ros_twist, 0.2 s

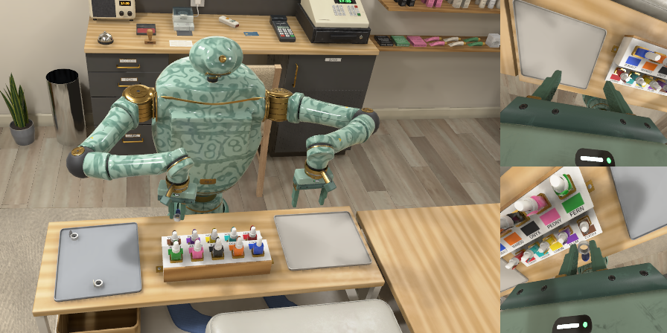R 425 -110 154, 0 -1 -100, -22 -98 1, 22. L 448 297 211, 1 0 -100, 6 -100 0, 80. Base. Camera 1553 -163 1268, -76 18 -62, 15 98 9

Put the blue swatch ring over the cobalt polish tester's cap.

right_twist: {linear: {x: 0.087, y: 0.205, z: 0.030}, angular: {x: 0.02, y: -0.01, z: 0.25}}
right_gripper: {position: 0.000}
left_twist: {linear: {x: -0.017, y: 0.042, z: 0.009}, angular: {x: 0.00, y: 0.00, z: 0.00}}
left_gripper: {position: 0.080}
cmd_vel: {linear: {x: 0.000, y: 0.000}, angular: {z: 0.00}}
